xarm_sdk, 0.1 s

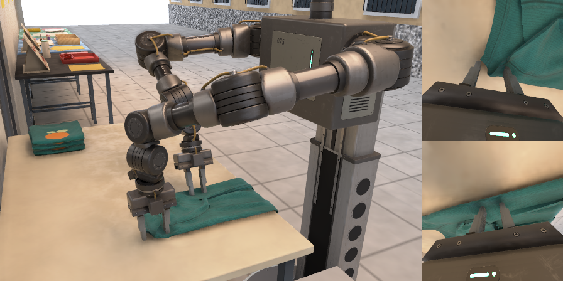R 401 -68 20, 1 37 -93, -100 3 0, 30. L 585 76 15, -5 0 -100, -100 2 5, 49. Base. Camera 825 864 583, -42 -83 -36, -90 44 1
right.set_servo_cartesian([400.6, -67.7, 19.7, 180.0, 21.6, -91.5])
right.set_gripper_position(230)
left.set_servo_cartesian([585.4, 75.8, 15.4, 177.3, -0.1, -91.2])
left.set_gripper_position(382)
base.move(0.0, 0.0, 0.0)

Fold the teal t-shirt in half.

right.set_servo_cartesian([401.7, -70.4, 29.6, 179.9, 21.6, -91.5])
right.set_gripper_position(269)
left.set_servo_cartesian([585.6, 75.9, 14.6, 177.4, -0.1, -91.2])
base.move(0.3, 0.0, 0.0)
